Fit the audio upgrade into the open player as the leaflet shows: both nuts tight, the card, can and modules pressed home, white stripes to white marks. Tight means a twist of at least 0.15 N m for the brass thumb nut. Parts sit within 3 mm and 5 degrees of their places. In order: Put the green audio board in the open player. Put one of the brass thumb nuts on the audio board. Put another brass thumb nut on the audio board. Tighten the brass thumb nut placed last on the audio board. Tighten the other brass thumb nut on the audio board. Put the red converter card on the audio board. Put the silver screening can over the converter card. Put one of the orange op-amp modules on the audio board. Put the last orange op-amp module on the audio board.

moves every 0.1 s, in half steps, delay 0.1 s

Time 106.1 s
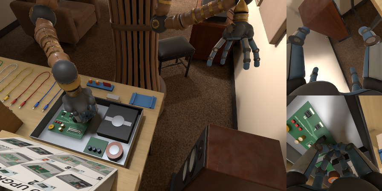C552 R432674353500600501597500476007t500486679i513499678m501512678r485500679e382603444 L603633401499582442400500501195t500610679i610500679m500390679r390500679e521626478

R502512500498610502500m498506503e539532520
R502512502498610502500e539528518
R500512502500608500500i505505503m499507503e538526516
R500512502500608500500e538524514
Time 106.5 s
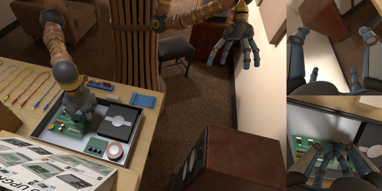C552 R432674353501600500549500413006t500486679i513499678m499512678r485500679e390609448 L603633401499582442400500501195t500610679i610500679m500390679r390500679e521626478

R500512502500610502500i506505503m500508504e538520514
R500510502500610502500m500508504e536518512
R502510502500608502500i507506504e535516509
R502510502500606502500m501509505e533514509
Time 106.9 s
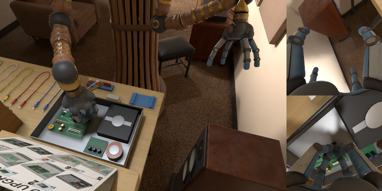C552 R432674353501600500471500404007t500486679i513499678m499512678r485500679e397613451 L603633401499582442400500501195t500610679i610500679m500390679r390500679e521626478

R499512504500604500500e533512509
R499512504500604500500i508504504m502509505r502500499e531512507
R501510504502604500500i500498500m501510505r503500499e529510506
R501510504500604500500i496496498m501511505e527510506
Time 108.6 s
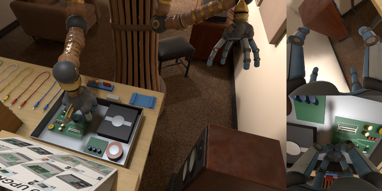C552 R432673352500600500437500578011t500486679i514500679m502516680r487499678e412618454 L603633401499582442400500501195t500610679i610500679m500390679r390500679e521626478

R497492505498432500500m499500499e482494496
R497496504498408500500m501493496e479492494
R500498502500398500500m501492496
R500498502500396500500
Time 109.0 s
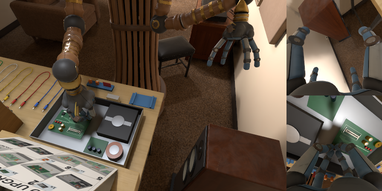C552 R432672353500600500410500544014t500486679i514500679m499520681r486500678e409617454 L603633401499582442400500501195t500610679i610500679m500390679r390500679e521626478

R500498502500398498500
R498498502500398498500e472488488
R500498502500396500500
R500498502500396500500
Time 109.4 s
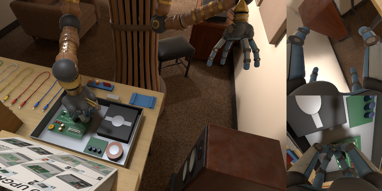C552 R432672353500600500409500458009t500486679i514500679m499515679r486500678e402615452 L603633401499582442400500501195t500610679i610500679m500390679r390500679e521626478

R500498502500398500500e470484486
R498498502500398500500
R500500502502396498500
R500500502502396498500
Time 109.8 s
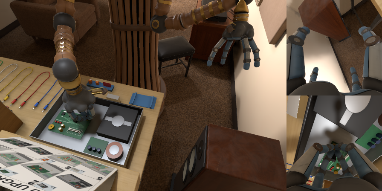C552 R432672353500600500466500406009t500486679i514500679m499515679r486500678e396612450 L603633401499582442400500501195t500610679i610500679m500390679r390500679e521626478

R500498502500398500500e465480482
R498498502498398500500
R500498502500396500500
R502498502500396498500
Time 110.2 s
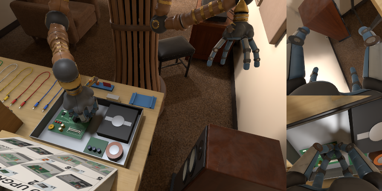C552 R432673353500600499543500410009t500486679i514500679m499515679r486500678e389608448 L603633401499582442400500501195t500610679i610500679m500390679r390500679e521626478

R500498502500398498500e464468476
R500498502500398500500
R498498502500398500500
R500498502500398500500
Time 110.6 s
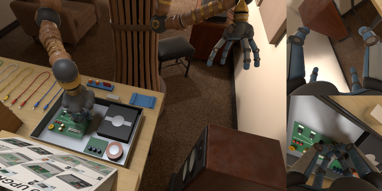C552 R432673353500600500594500466009t500486679i514500679m499515679r486500678e381602444 L603633401499582442400500501195t500610679i610500679m500390679r390500679e521626478

R500496502500396500500
R502498502500396500500e469460473
R500498502500398500500
R498496502500398498500
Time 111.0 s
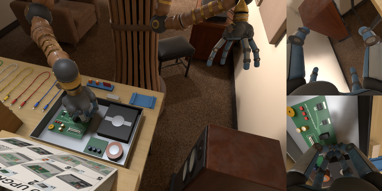C552 R432673353499600499590501543009t500486679i514500679m499515679r486500678e374595439 L603633401499582442400500501195t500610679i610500679m500390679r390500679e521626478

R500498502502396498500
R500498502500396500500
R502498502500398500500
R502502502500426500500
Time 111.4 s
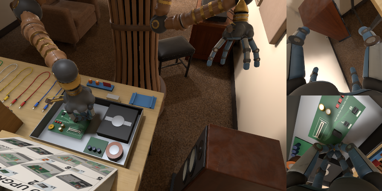C552 R432673353500600500533500594009t500486679i514500679m499515679r486500678e369587435 L603633401499582442400500501195t500610679i610500679m500390679r390500679e521626478

R500510502500466498500
R500514502
R500512502
R502510502m501500500
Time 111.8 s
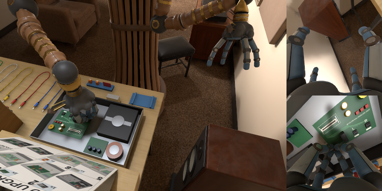C552 R432674353500600500508500600009t500486679i514500679m499514679r486500678e369586434 L603633401499582442400500501195t500610679i610500679m500390679r390500679e521626478

hold
hold
R502510502500544500500i500501501r499500501e509514504
R502510502500586500500
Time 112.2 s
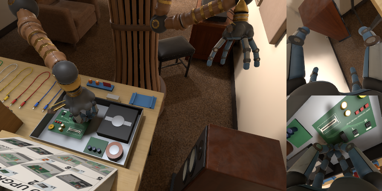C552 R432674353500600500513500599009t500486679i514499678m500514678r486500678e370587435 L603633401499582442400500501195t500610679i610500679m500390679r390500679e521626478

R502510502500602500500m501500501
R502510502500604500500
R502510502500606502500
R502510502500608502500i500502501
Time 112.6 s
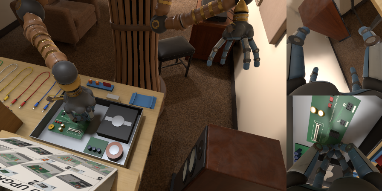C552 R432674353501600501577499563009t500486679i514499679m501514679r486500679e375595439 L603633401499582442400500501195t500610679i610500679m500390679r390500679e521626478

R502510502498608502500i501503501e532536521
R502510502498608500500e533534519
R502510502500610500500m499501501e535532518
R502510500500610500500i501504501
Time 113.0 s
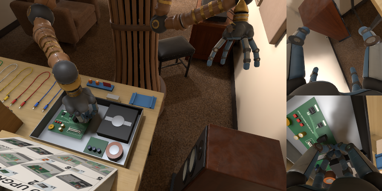C552 R432674353501600500599499488008t500486679i514498679m501514679r486500679e381602444 L603633401499582442400500501195t500610679i610500679m500390679r390500679e521626478

R504510501500608502500
R502510502500608502500i501505500
R502510502498610502500i501506500e538526516
R502510502500610502500m500503500e534522513
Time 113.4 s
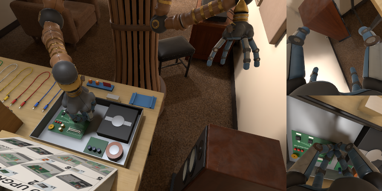C552 R432674353501600501559500419008t500486679i514499679m500513679r486499679e389608448 L603633401499582442400500501195t500610679i610500679m500390679r390500679e521626478

R502510502500608500500m499503501e536522512
R502508502500608500500t500500499i501503501r499502500e536520512
R502508502500608502500m500502501e536516512
R502508502500606502500i501501501e534516511
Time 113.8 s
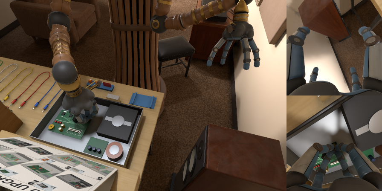C552 R432675353501600500492501400010t500486679i514502678m500515679r485499679e394611449 L603633401499582442400500501195t500610679i610500679m500390679r390500679e521626478

R502508502500604500500e531514509
R502508502498604500500i502501501e529512508
R502508502498604500500t500502499i497499498m500494497r505499497
R502508502500602500500t500505498i492498496m500490495r510499495
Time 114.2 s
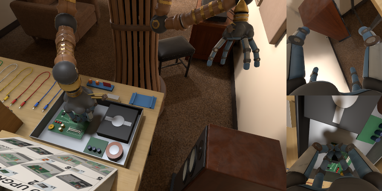C552 R432675353500600500418500442011t500486678i513502678m500516679r484502679e402615452 L603633401499582442400500501195t500610679i610500679m500390679r390500679e521626478

R502508502500602500500t500506497i490498495m500488494r511498494
R501508504500604500500i490499495m500489494r512498494
R503508505500604500500t500505497i489499494m500488493r514498493e521508506
R504508503500604500500i490499494m500489494r513498494e520506504
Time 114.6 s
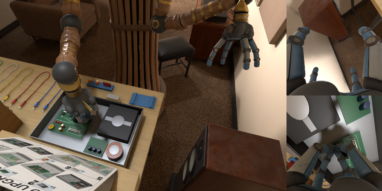C552 R431675352501600500401500516006t500488677i512501678m500513678r484502679e408617453 L603633401499582442400500501195t500610679i610500679m500390679r390500679e521626478

R504508503500604500500t500504497m500490494r512498494e522506505
R504508503500604500500t500504498i491499495r511498494e523504505
R504508503500590502500e520504504
R504508503500552502500t500504498i490499495m500489494r512498494
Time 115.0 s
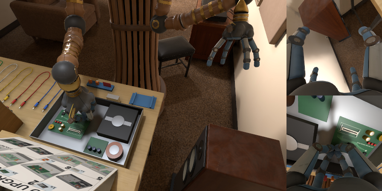C552 R431675353500600501440500580006t500488677i513501678m500514678r485502679e412618454 L603633401499582442400500501195t500610679i610500679m500390679r390500679e521626478

hold
Ri490499495r511498495
Rt500503498i491499495m500490495r510498495
R504504501m500491495r509498495
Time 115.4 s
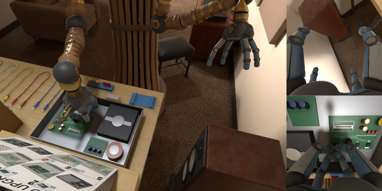C552 R431675353499600500451499587006t500488677i513501678m500514679r485502679e412618454 L603633401499582442400500501195t500610679i610500679m500390679r390500679e521626478

R502494500498502498500i492499495
R502484500498488498500
R502484500498450500500i491498495
R502486500498416500500t500496503i501498501m499500500r499499501
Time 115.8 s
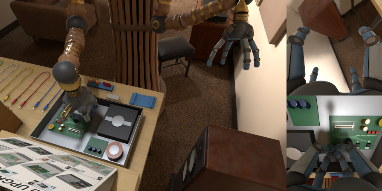C552 R432673352500600500444500583003t500490676i512501677m500512677r488500677e412618454 L603633401499582443400500501195t500610679i610500679m500390679r390500679e521626478

R499496504500402500500m500503502
R497498504500398500500i502500501e473490490
R498500502500398498500
R498500502500398498500
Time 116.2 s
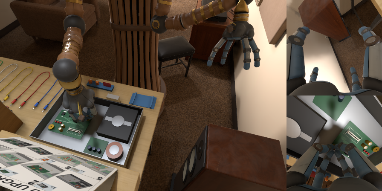C552 R432672353500600500402500522009t500486679i514500679m500514679r486500679e407617453 L603633401499582442400500501195t500610679i610500679m500390679r390500679e521626478

R500498502500400500500
R500498502500400500500e472488488
R500498502500398500500
R500500502500398500500
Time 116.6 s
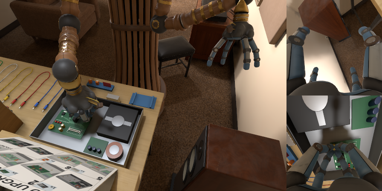C552 R432673353500600500410500456009t500486679i514500679m500514679r486500679e403615452 L603633401499582442400500501195t500610679i610500679m500390679r390500679e521626478

R500498502500400500500e468484485
R500498502500400500500
R498498502500398498500
R500498502502396498500
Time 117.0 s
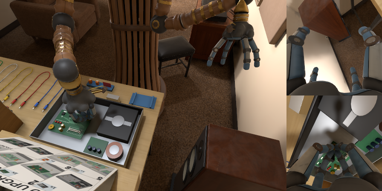C552 R432673353500600499476499403009t500486679i514500679m500514679r486500679e395612450 L603633401499582442400500501195t500610679i610500679m500390679r390500679e521626478

R500498502502394500500e465474480
R500498502500394500500
R498498502500394498500
R500498502500394498500e464472478
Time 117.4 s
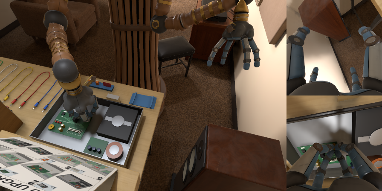C552 R432673353500600500553500415009t500486679i514500679m500514679r486500679e387607447 L603633401499582442400500501195t500610679i610500679m500390679r390500679e521626478

R502498502500394500500
R500498502500394500500
R500498502500394498500e466464477
R500498502500394498500
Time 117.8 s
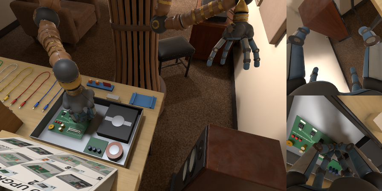C552 R432673353500600500598500481009t500486679i514500679m500514679r486500679e379601443 L603633401499582442400500501195t500610679i610500679m500390679r390500679e521626478

R500496502500394500500
R500498502500394500500
R500498502500394500500
R500498502500398498500e475458474
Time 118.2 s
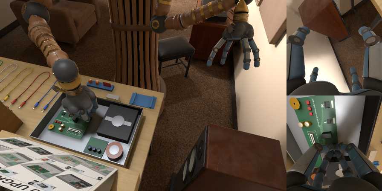C552 R432673353500600500582500558009t500486679i514500679m500514679r486500679e373593439 L603633401499582442400500501195t500610679i610500679m500390679r390500679e521626478

R500496502500400498500
R500496502500398500500
R502500502500418500500
R502508502500460498500
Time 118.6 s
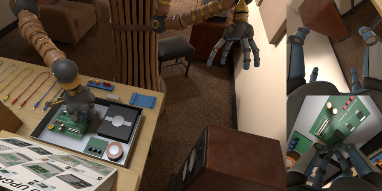C552 R432673353499600500519500598009t500486679i514500679m500514679r486500679e369585434 L603633401499582442400500501195t500610679i610500679m500390679r390500679e521626478

R502514502500490498500
R500514502
R500510502
hold
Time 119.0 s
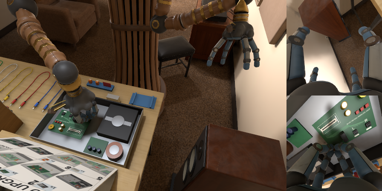C552 R432675353500600500509500600009t500486679i514500678m500514679r486500679e369586434 L603633401499582442400500501195t500610679i610500679m500390679r390500679e521626478

hold
R502510500500544500500
R502510502500586500500
R502510502500602500500
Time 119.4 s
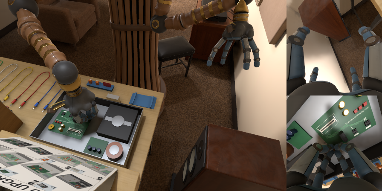C552 R432675353500600501530499595009t500486679i514500679m500514679r486500679e371589436 L603633401499582442400500501195t500610679i610500679m500390679r390500679e521626478

R502510502498604502500i500501501e525536519
R502510502498606502500e527534518
R502510502500608500500e530538521
R502510502500608500500e535540520
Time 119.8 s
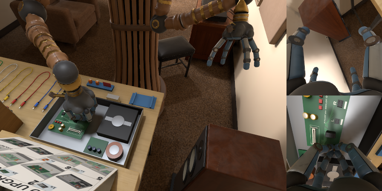C552 R432675353500600500589500546009t500485679i514499679m500514679r486500679e376596440 L603633401499582442400500501195t500610679i610500679m500390679r390500679e521626478

R502510502500608500500e537538520
R502510502500608502500t500501499i501502501e537536520
R502510502500610502500m501502501e539534518
R502510502498610502500e539532518
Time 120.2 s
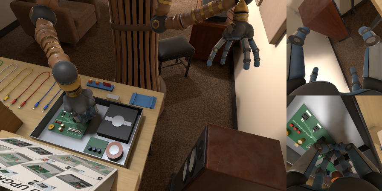C552 R432675353500600501595500468008t500486679i514499679m500513679r485500679e383604444 L603633401499582442400500501195t500610679i610500679m500390679r390500679e521626478

R502510502498608502500i501503501r501501500e539528518
R502510502500608500500e539526516
R502510502500610500500i502504501e538524514
R502510502500610502500m500502501e538522512
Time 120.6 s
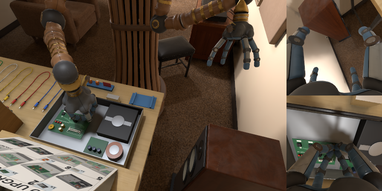C552 R432675353501600500542500409009t500486678i513499679m500514679r485500679e390609448 L603633401499582442400500501195t500610679i610500679m500390679r390500679e521626478

R502508502500608502500e536520512
R502508502500606500500t500500501i502504501e534518511
R502508502500604500500r501501500e534516511
R502508502500604500500i502503501e533514509
